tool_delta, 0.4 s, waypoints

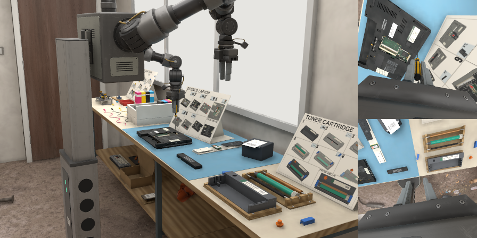R 195 216 1612, 0 100 0, 48 0 -88, 30. L -19 500 2243, 0 100 0, 72 0 69, 14. Base. Camera 1457, 0 24 97, 100 0 0

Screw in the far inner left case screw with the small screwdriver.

R500500500 L500502500500500391486 B500500500
